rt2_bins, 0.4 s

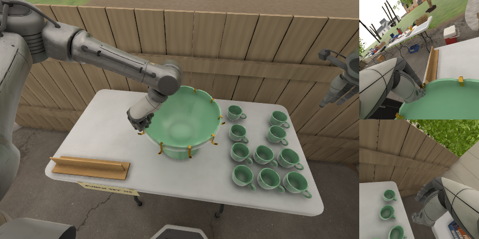R 583 -434 347, 2 2 -100, 63 -78 0, 34, tips 14 25 134, 25 76 136, 6 76 136, -11 77 131. L 483 188 238, 0 3 -100, 60 -80 -3, 1, tips 16 -37 133, 17 -60 135, 7 -48 68, -11 -46 60. Base. Head 7 50. Camera 132 8 727, 63 8 -77, 12 -99 0

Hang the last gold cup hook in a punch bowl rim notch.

0 128 128 128 128 128 128 170 128 128 128 128 128 128 128 128 128 128 128 128 128 128 121 128 128 128 255 128 128 128 128 128 128 128 128 128 128 128 128 128 128 128 128 128
